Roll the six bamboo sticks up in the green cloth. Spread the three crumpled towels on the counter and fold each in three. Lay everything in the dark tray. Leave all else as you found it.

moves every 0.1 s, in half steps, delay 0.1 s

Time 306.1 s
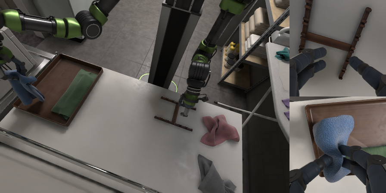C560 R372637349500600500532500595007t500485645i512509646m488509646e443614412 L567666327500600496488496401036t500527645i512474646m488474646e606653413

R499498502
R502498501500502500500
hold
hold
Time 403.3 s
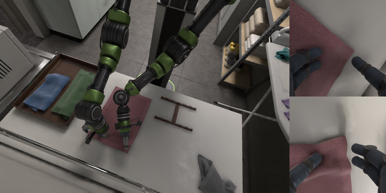C560 R452686299462592502414464537049t500464645i512530647m488530647e480606386 L495686288507589456514455412049t500531645i512465646m488465646e551614381

R500490508t500504500 L504490499i500500501m500501501
R500490506498502499500 L504488501i500504501m500504501
R500488506498502499500t500504500 L504486501500502500500i500505500m500505500
R502484508497506497500 L505482505502504501500
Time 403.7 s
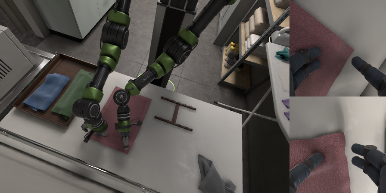C560 R452685300463593501414465538045t500468646i512530647m488530647e479608388 L495684287507589456514455412047t500531645i512467647m488467647e552615381

R505472511498510492500 L506474509506506500500m500503500
R506462515497516488500 L510466514511508501500
R508456523496524483500 L513458519515512502500
R509454527493530481500 L519458526517514502500
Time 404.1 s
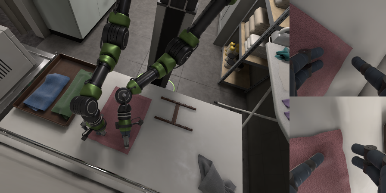C560 R452679302469595502416472546044t500469646i512530647m488530647e479612392 L496679289504592461510460409045t500531645i512469647m488470647e557620384

R512460532493532481500 L520462530517516502500
R513468534493534481500 L521470534516516500500
R511478536494534483500 L522476536516516500500
R511484536494536483500 L524482537516516500500
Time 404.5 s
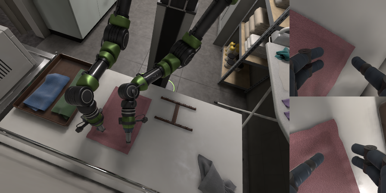C560 R455673308481598503425484564044t500469646i512530647m488530647e479619400 L499674295501595470501470405044t500531645i512469647m488470647e563625387

R512486540494536485500 L525486539516514500500
R515488542494536485500 L525488541515514500500
R514492540495532489500 L523490540512514499500
R511494534496528491500 L520494536510512499500
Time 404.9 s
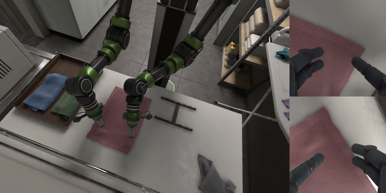C560 R456672314490599502437492577044t500469646i512530647m488530647e480625408 L503672301498598478494478403044t500531645i512469647m488470647e568629391

R509496527496522493500 L515496527508508500500
R506498517497516495500 L511498520
L507498511504502499500
hold
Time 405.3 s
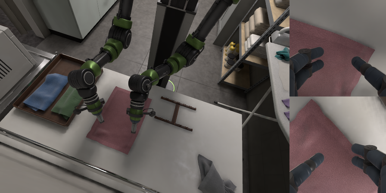C560 R458671318495600501448496585044t500469646i512530647m488530647e481628413 L505671306498598483489483402044t500531645i512469647m488470647e570631392

R501498504
hold
hold
hold
hold
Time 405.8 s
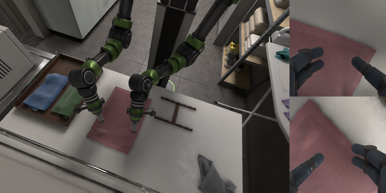C560 R458671318495600501448496585044t500469646i512530647m488530647e481628413 L505671306498599483488483402044t500531645i512469647m488470647e570631392

hold
R500500502 L500498500
hold
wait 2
R504498507500504500500t500497500i500503500m500503500 L504500507500502500500t500503500i500498500m500497500
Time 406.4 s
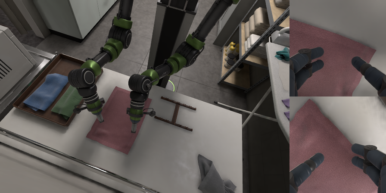C560 R458671318495600501448496585044t500469646i512530647m488530647e481628413 L505671306498599483488483402044t500531645i512469647m488470647e570631392

R506500515500510500500 L505500513
R511502526500518498500 L510502522504506501500
R516502537498524499500 L514504529506508500500
R519506549498532499500 L520506538508510500500i500499500
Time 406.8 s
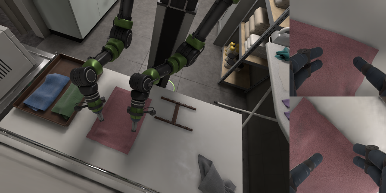C560 R459672322496600501456497590049t500466646i512533647m488533647e483631417 L506672309498599485486485402049t500534645i512468647m488467647e572632394

R521510557500536498500 L521510542508510498500
R521516559499540496500 L524514545510512498500
R523518558499540496500 L522518546510514498500
R523524558500540498500 L523524548512514497500
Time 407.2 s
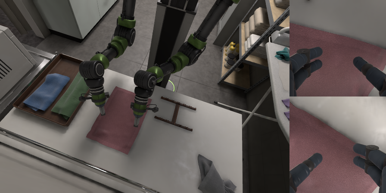C560 R462674332498600501478498598049t500466646i512533647m488533647e488636428 L510674317498600491478491403050t500534645i512467647m488467647e576635398

R523528558500540498500 L522528546512514497500
R521532557500538500500 L522532544512514497500
R517534551500534500500 L519534541512514497500
R515536542502528500500 L515536535510514498500
